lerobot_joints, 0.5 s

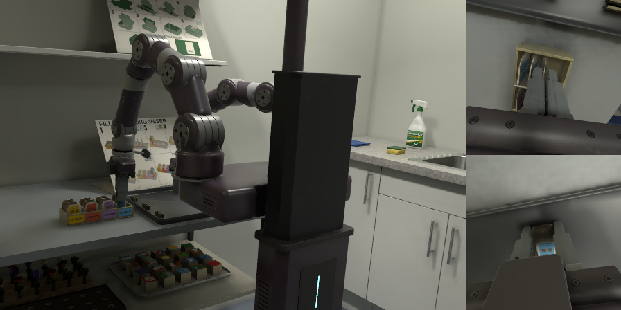R joints -14 58 18 60 -4 37 17, 590 -63 19, 14 0 -99, 0 -100 0, 29. L joints 7 26 30 99 1 20 82, 443 237 66, 7 0 -100, -100 0 -7, 7. Torso joints 698. Base. Camera -887 774 475, 79 -58 -18, -58 -81 5
{"right_j1.pos": -14.2, "right_j2.pos": 57.9, "right_j3.pos": 18.1, "right_j4.pos": 59.5, "right_j5.pos": -3.5, "right_j6.pos": 36.5, "right_j7.pos": 16.8, "right_grip.pos": 31, "left_j1.pos": 7.3, "left_j2.pos": 26.4, "left_j3.pos": 30.2, "left_j4.pos": 98.8, "left_j5.pos": 1.0, "left_j6.pos": 20.2, "left_j7.pos": 81.7, "left_grip.pos": 7, "t1.pos": 698.0, "forward.pos": 0.0, "left.pos": 0.0, "turn_left.pos": 0.0}

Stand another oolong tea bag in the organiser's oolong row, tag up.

{"right_j1.pos": -13.0, "right_j2.pos": 51.7, "right_j3.pos": 15.9, "right_j4.pos": 61.6, "right_j5.pos": 16.8, "right_j6.pos": 44.7, "right_j7.pos": 19.6, "right_grip.pos": 29, "left_j1.pos": 10.1, "left_j2.pos": 21.7, "left_j3.pos": 26.2, "left_j4.pos": 99.2, "left_j5.pos": 12.0, "left_j6.pos": 30.3, "left_j7.pos": 83.3, "left_grip.pos": 23, "t1.pos": 698.0, "forward.pos": 0.0, "left.pos": 0.0, "turn_left.pos": 0.0}
